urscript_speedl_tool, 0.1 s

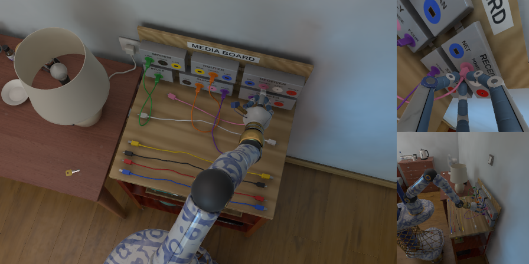R 210 1296 580, 24 41 88, 89 -46 -3, 16, tips 0 -15 147, 14 8 147, -14 8 147. Base. Camera 2248, 0 94 33, 100 0 0

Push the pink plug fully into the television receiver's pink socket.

speedl(in_tool([0.007, 0.003, 0.017, 0.00, 0.00, 0.00]), a=5)
rq_move(243)
set_thumb([0.000, 0.014, 0.000])
set_index([-0.010, -0.010, 0.000])
set_middle([0.012, -0.007, 0.001])
set_base([0.000, 0.000, 0.00])
